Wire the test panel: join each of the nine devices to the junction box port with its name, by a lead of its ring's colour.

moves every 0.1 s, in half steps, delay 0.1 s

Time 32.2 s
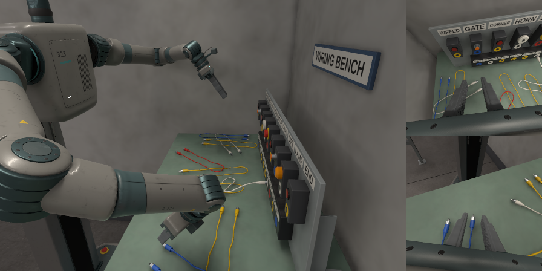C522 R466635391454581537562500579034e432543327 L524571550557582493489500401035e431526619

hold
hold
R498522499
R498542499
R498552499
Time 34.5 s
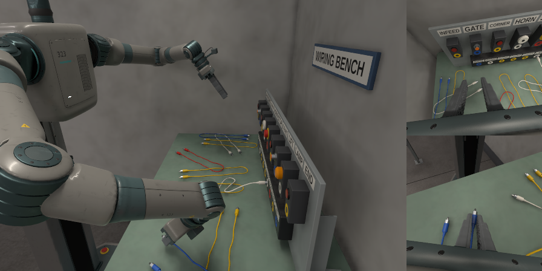C522 R467636391458581540569500572012e429542325 L524571550557582493489500401035e431526619

R510430507502548501500
R512430508502548501500
R515430507502548501500
R517430506500548500500
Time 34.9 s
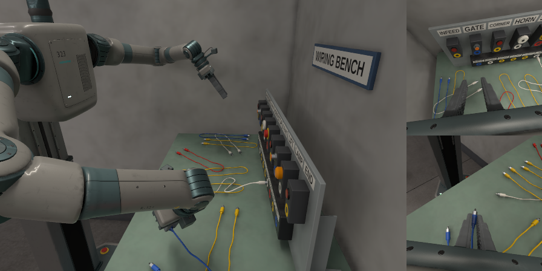C522 R469624392471581551587500550012e420536317 L524571550557582493489500401035e431526619

R519432508500548500500e463460469
R521434509500548500500
R525434509501550498500
R528434509503550499500
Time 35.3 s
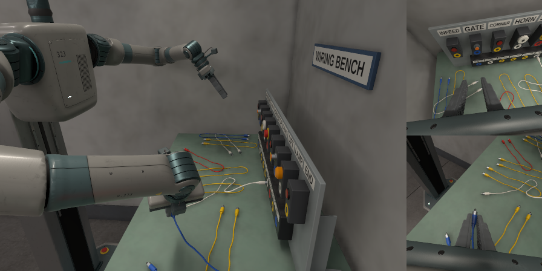C522 R473613394486581557597500523012e413529311 L524571550557582493489500401035e431526619

R534436510502548501500
R538442511502548501500
R547448512500548500500
R555458514500548500500
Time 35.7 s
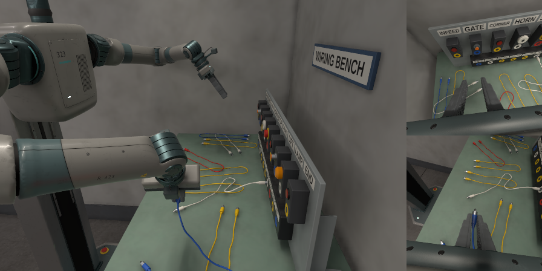C522 R479602395503581559600500494012e409525309 L524571550557582493489500401035e431526619

R561470516500548500500
R566484519501548498500
R567500518501550498500e530492512
R567512518501550498500e537496517
